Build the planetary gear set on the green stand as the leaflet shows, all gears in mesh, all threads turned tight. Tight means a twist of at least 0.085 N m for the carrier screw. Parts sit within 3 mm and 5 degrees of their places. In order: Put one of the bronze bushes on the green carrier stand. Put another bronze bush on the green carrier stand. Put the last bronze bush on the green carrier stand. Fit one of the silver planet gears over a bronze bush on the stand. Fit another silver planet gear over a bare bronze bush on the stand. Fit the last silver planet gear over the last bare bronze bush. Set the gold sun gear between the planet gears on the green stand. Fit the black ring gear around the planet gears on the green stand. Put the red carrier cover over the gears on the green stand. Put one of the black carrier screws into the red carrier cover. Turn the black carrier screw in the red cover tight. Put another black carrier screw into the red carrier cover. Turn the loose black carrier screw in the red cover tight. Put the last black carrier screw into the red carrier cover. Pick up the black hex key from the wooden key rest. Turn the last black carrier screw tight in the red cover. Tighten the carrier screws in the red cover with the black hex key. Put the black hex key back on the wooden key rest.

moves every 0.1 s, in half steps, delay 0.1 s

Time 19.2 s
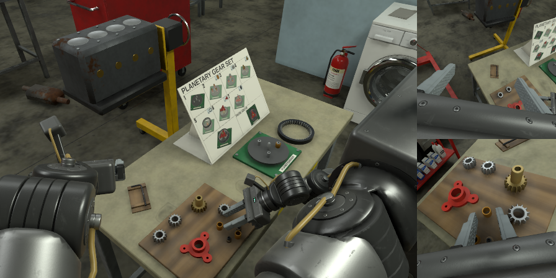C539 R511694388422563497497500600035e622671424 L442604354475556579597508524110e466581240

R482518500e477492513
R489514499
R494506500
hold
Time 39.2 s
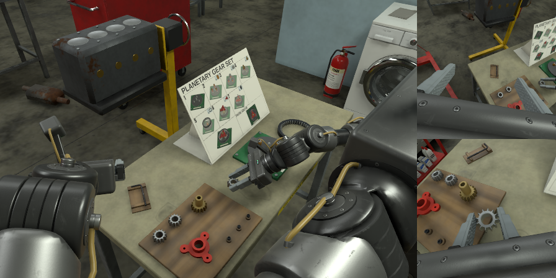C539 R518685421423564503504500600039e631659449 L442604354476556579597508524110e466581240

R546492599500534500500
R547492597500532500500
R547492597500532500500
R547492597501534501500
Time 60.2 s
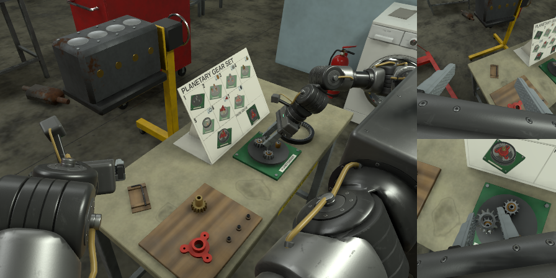C539 R551679464443582505510501599039e651625476 L442604354476556579597508524110e466581240

R551524545503504500500
R530530527500502500500
R511530509
R501520501
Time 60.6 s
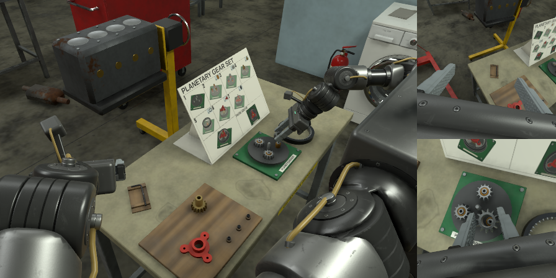C539 R562684474443582508514500599039e663621473 L442604354475556579597508524110e466581240

hold
hold
hold
R500504500
R500510500
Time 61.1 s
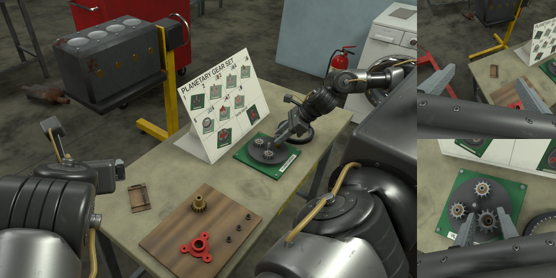C539 R562686474443582508514500599039e664623473 L442604353475556579597508524110e466581240

R500514497
R501516499
R500516500
R500516500
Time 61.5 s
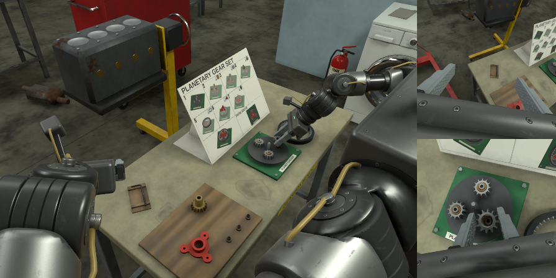C539 R562689474443582508514500599039e664624472 L442604354475556579597508524110e466581240

R500516500
R500516500
R501514499
R501510499
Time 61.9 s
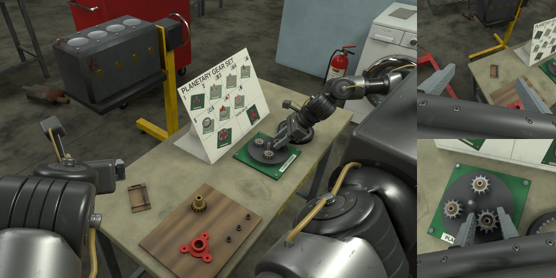C539 R562693474443582508514500599039e663626471 L442604354475556579597508524110e466581240

hold
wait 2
R500502500500500500510
hold
hold
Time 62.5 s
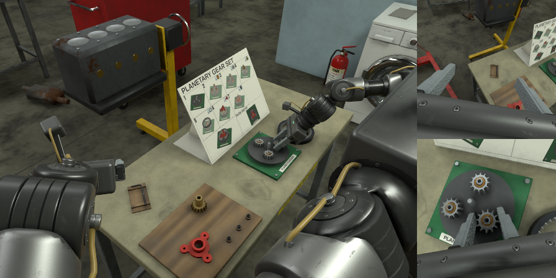C539 R562694474443582508514500599039e664626470 L442604353475556579597508524110e466581240

hold
hold
hold
R506482500
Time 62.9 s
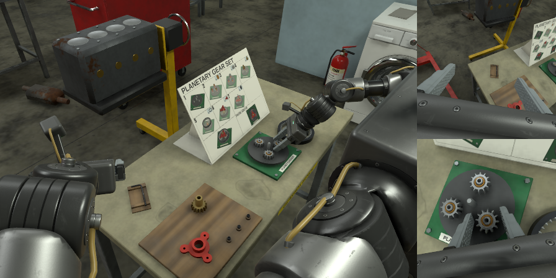C539 R562694474443582508514500599049e664627470 L442604353475556579597508524110e466581240

R510462496500500500493
R502446482
R486446464500496503500
R458462444498492507500
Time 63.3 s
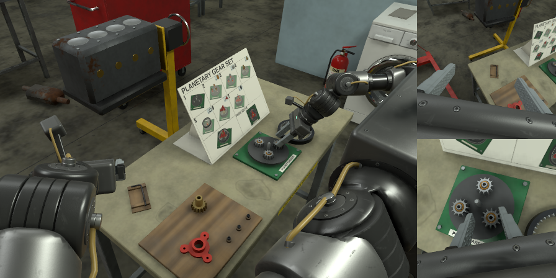C539 R563686472443582508514500599042e665623472 L442604354475556579597508524110e466581240

R436484429498488510500
R423496421499486511500
R422500422499486511500
R422500422499486511500
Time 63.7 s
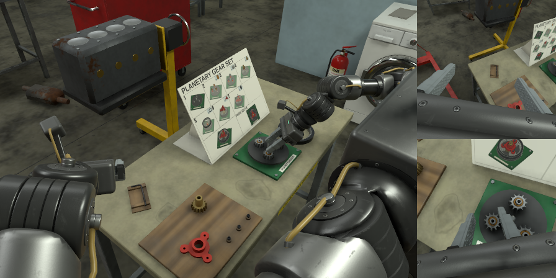C539 R549682457437577502505501600042e656629472 L442604353475556579597508524110e466581240

R422500422501486513500
R422500422501486513500
R423500421501486513500
R423502421498486513500
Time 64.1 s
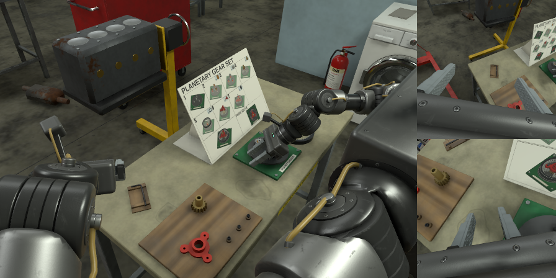C539 R532682440430571496495501600042e641641467 L442604353475556579597508524110e466581240

R423502421498488513500
R425500425501488513500
R426500424501486513500
R430500428499488511500
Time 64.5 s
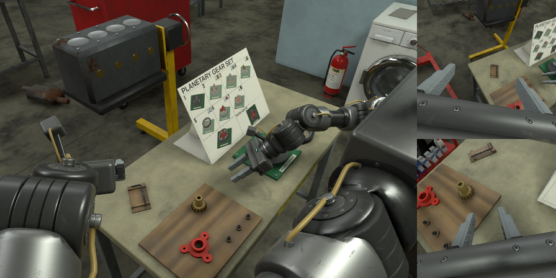C539 R515683423425565488485500599042e627651459 L442604353475556579597508524110e466581240

R435500434500492508500
R449500446
R462500461500498503500
R480500481
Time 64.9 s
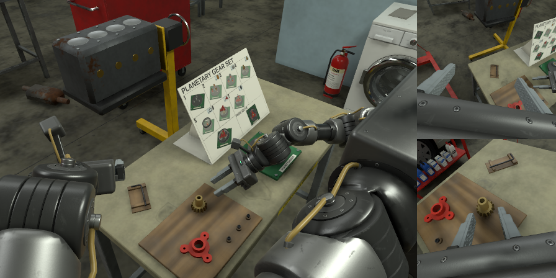C539 R503683410422561484480500598042e615657450 L442604353475556579597508524110e466581240

hold
hold
hold
hold
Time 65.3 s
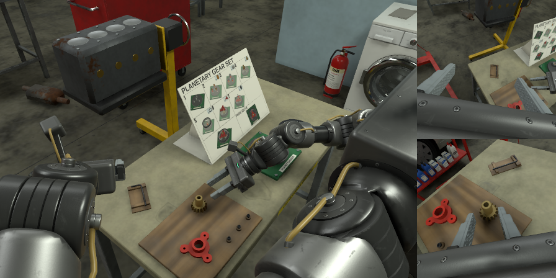C539 R501683408422561484479500598042e612658448 L442604354475556579597508524110e466581240

hold
R489512497
R478524496
R469530493
R466532493
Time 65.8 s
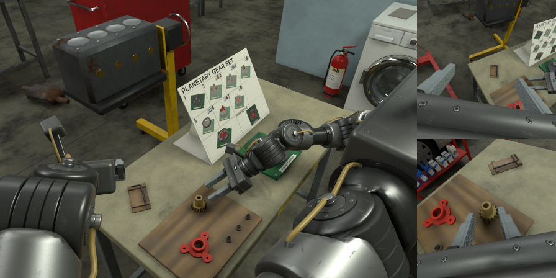C539 R499685408422561484479500598042e611658446 L442604353475556579597508524110e466581240

R472528493
R476522494
R480516496
R487512498
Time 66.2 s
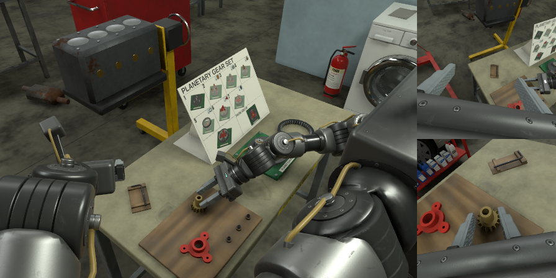C539 R492691406422561484479500598042e606660443 L442604353475556579597508524110e466581240

R494508500
hold
hold
hold
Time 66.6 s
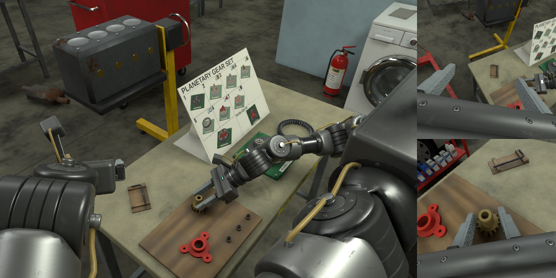C539 R490693406422561484479500598042e605660441 L442604353475556579597508524110e466581240

R500498500500500500460
R500500500500500500460
R500500500500500500460
R501500499500500500465
hold
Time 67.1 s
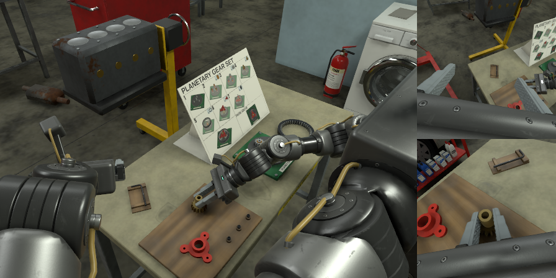C539 R490693406422561484479500598024e605660441 L442604353475556579597508524110e466581240

hold
R501488501
R501470501
R511450512500502500500
R528442528500504500500
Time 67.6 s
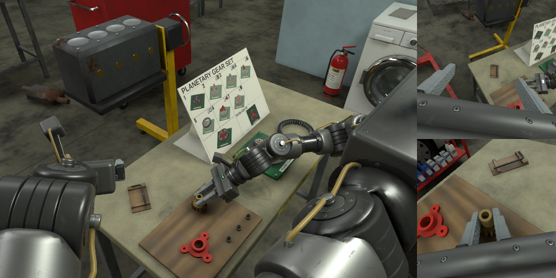C539 R491691406422561484479500598024e605659442 L442604353475556579597508524110e466581240

R548448551500512500500
R564466569500520500500e565496530
R577480579499526501500
R579486582499528501500
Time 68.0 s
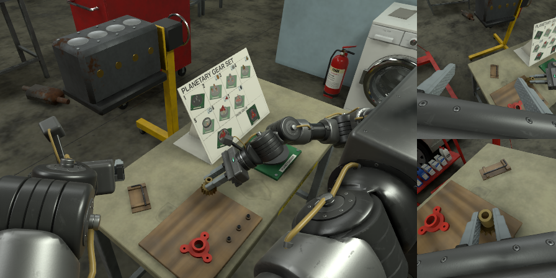C539 R500681416422561490488500599024e612657449 L442604353476556579597508524110e466581240

R579488582500528500500
R578488583500528500500
R578488583500530500500
R579488582501528501500
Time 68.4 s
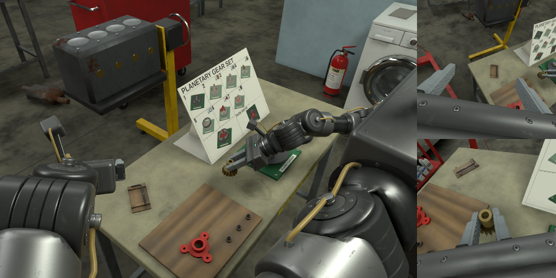C539 R517678434421561506509500600024e631654455 L442604354476556579597508524110e466581240

R581488581501528501500
R582488582500530500500
R579488582500528500500
R578488581500528500500
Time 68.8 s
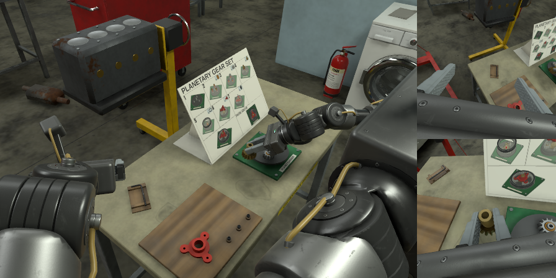C539 R534676451424561523530500595024e650649458 L442604354476556579597508524110e466581240

R574492576500526500500
R567498566500518500500
R548508548503510500500
R528520528
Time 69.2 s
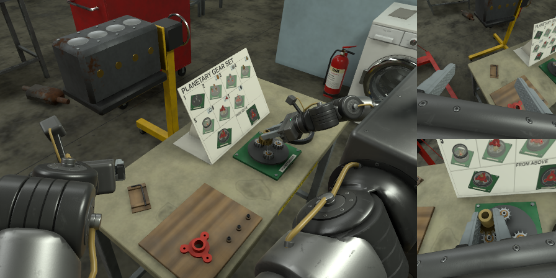C539 R550675467429561536546501589024e665640460 L442604354476556579597508524110e466581240

R512522511500502500500
hold
hold
hold
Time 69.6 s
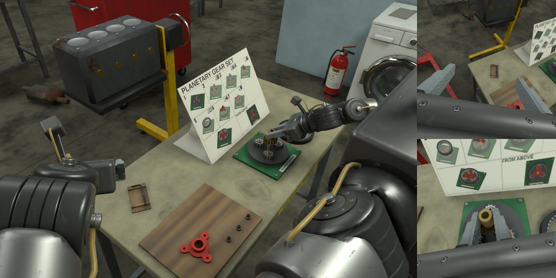C539 R554678471430561538548500588024e669639458 L442604354475556579597508524110e466581240

hold
hold
R500502500
R499504499
R499504499
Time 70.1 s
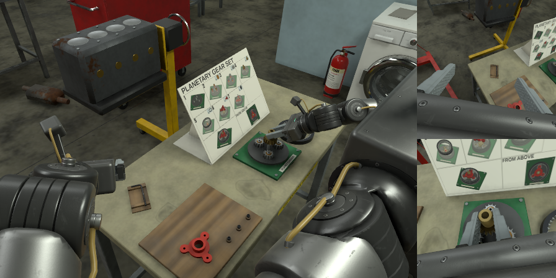C539 R554679471430561538548500588024e669639458 L442604354475556579597508524110e466581240

R500504500
R501508499
R501512499
R500516500
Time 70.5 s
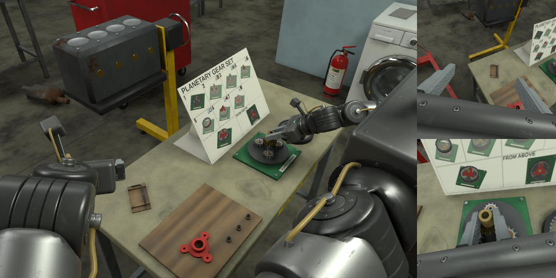C539 R554681471430561538548500588024e669640457 L442604354475556579597508524110e466581240

R500518500
R501520499
R501518499
R501516499
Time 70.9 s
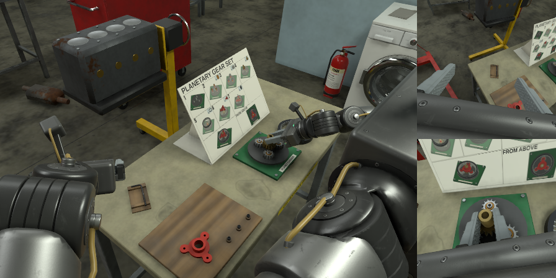C539 R553685471430561538548500588024e669643455 L442604354475556579597508524110e466581240

R501516499
R501514499
R501510499
hold
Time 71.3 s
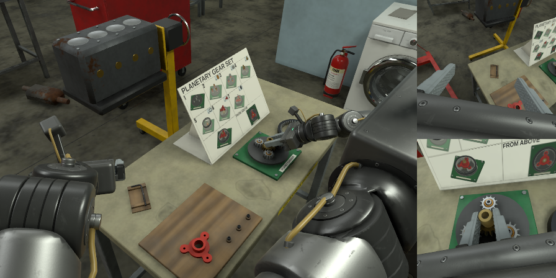C539 R553688471430561538548500588024e669645453 L442604354475556579597508524110e466581240

hold
R500502500499500499511
hold
hold
hold
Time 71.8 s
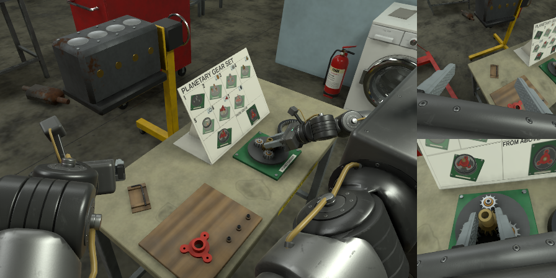C539 R553689471431562538548500588035e669645453 L442604353475556579597508524110e466581240

hold
hold
R507482496
R513464494
R522452494493500493500
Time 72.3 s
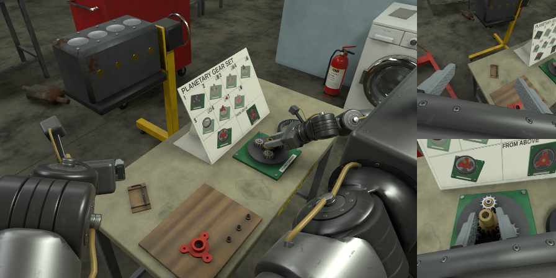C539 R554686471431561538548500588035e669644454 L442604354475556579597508524110e466581240

R530450500487500482540
R537462520484502474540
R543480539483504469540
R547496552482504468540
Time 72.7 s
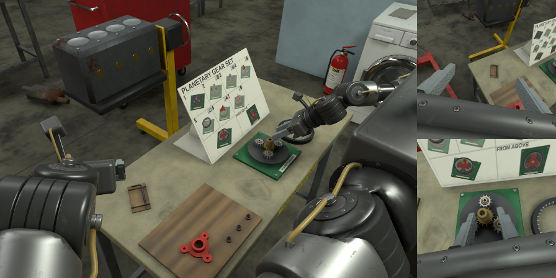C539 R561677472440573532548501587046e667630467 L442604353475556579597508524110e466581240

R545510553481504466500
R543516553481504466500
R540518553481504466500e459468529
R538522552481504466500e459462529
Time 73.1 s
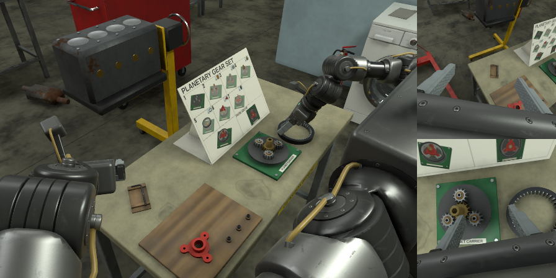C539 R570679484459589523551501586078e660619476 L442604353475556579597508524110e466581240

R537524550482504468500e457460528
R539526549482504468500e453464526
R537526547482504468500e449468524
R537528547483504469500e444470521
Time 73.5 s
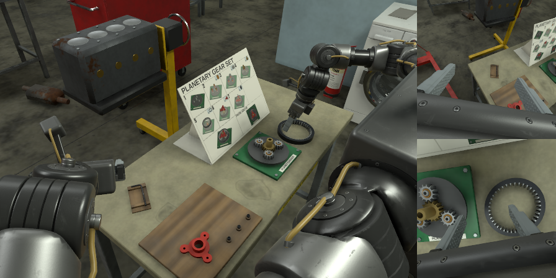C539 R578685494482598510554501584078e651611482 L442604353475556579597508524110e466581240

R534528547483502472500e442474517
R532524544488502481500e455478513
R525520537496502490500e480484507
R514512522500500497500e494492503
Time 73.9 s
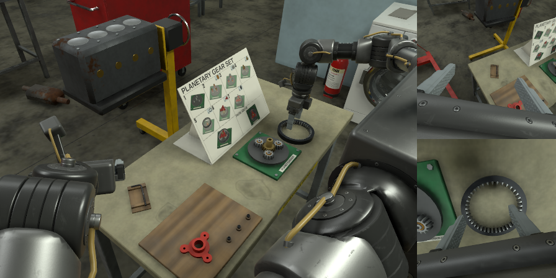C539 R585690504499600500556500583078e640605485 L442604354475556579597508524110e466581240

hold
hold
hold
hold
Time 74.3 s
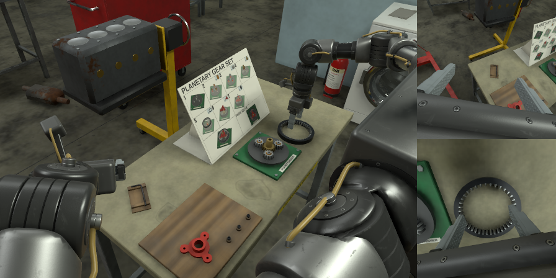C539 R586691506500600500555500583078e639604486 L442604353475556579597508524110e466581240

hold
R501518501e496500501
R503536500e490504501
R500542500e490510498
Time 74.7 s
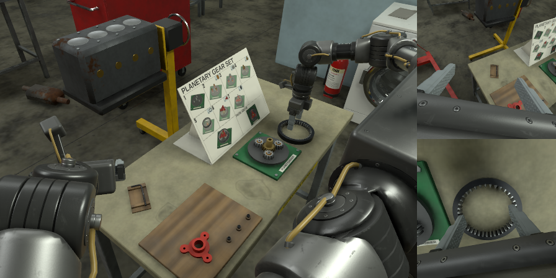C539 R586694506500600500555500583078e639604486 L442604353475556579597508524110e466581240

R499538499
R499530499
R500520500
hold
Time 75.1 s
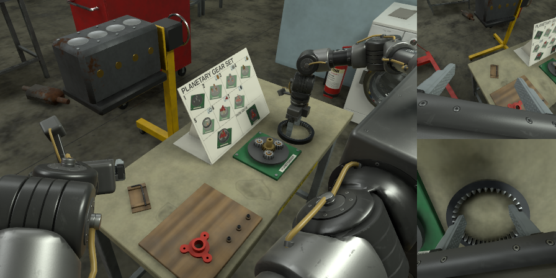C539 R586701506500600500555500583078e637607485 L442604354475556579597508524110e466581240

hold
R500500500
hold
R500500500500500500532
R500502500
hold
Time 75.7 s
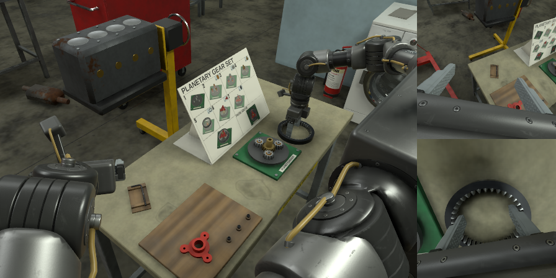C539 R586702506500600500555500583078e637607485 L442604353475556579597508524110e466581240

hold
R501498501
hold
R501492501
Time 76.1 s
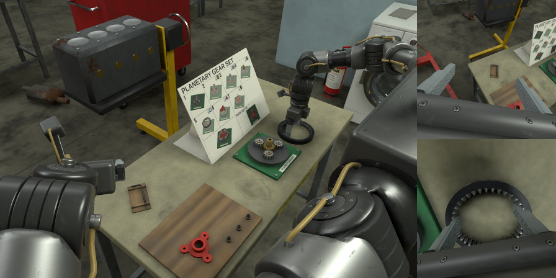C539 R586702506500600500555500583093e637608485 L442604353475556579597508524110e466581240

R500478500
R499456499
R496432496500502500500
R489418491e501448513
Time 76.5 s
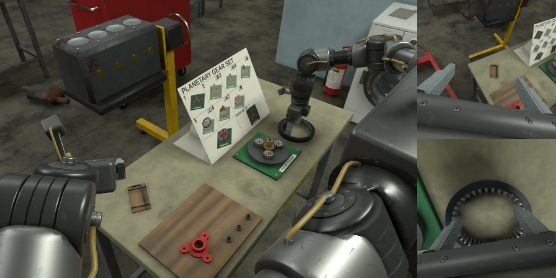C539 R586699506500600500555500583094e638606486 L442604354475557579597508524110e466581240

R473418473500502500500e486436515
R457424455500504500500e472434514
R441440440500504500500e451442512
R430458431499504499500e439446507
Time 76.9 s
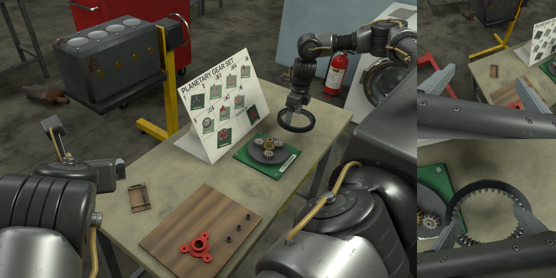C539 R582685502500600500557500582094e636594488 L442604354475556579597508524110e466581240

R425474425499504499500e422454503
R427486425e415464498
R427498425500502500500e418478493
R431510430500504500500e420500489
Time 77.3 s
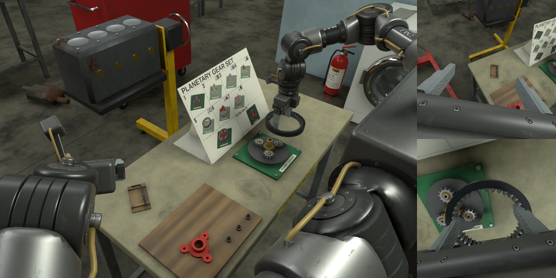C539 R566678486500600500560500580094e621585489 L442604354475556579597508524110e466581240

R445524442e431516486
R458534457500502500500
R480538478
R496530493
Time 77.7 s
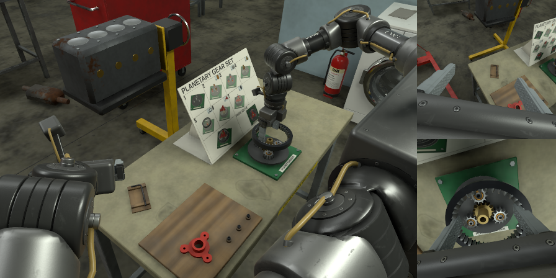C539 R553683473500600501562499578094e606587486 L442604354475556579597508524110e466581240

R501514499
hold
R501496499
hold
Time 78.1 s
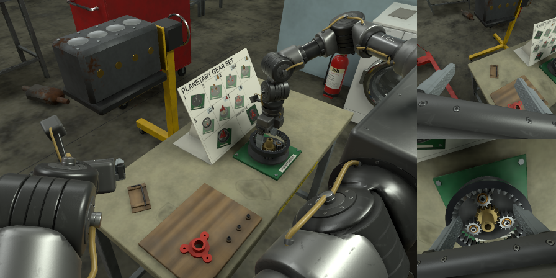C539 R553688472500600501562500578094e605591485 L442604354475556579597508524110e466581240

hold
hold
hold
hold
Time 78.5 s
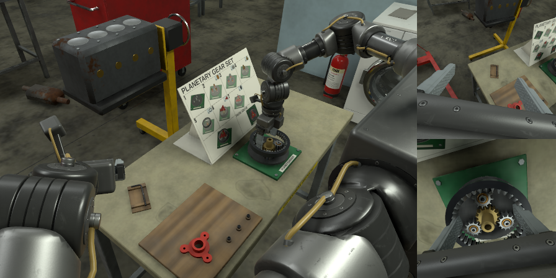C539 R553688472500600501562500578094e605591485 L442604354475556579597508524110e466581240

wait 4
R500496497
R500498497497500500500
R500498497
R501502499
